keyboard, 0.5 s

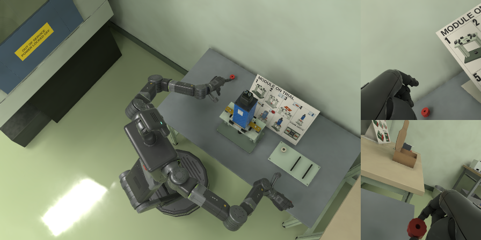R 413 1933 244, 44 90 -7, 59 -35 -73, 18, tips 15 23 124, 15 66 126, 6 45 63, -10 43 56, -22 42 51. L 89 1840 957, 38 90 19, -64 41 -66, 72, tips 15 12 123, 15 -106 124, 6 -44 74, -10 -40 66, -21 -39 60. Base. Camera 2026, -10 92 37, 99 10 0

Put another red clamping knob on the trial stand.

R> w1 x15 L> d7 f17 w23 k2 q3 x19 thumb 0 -17 1 index 0 11 1
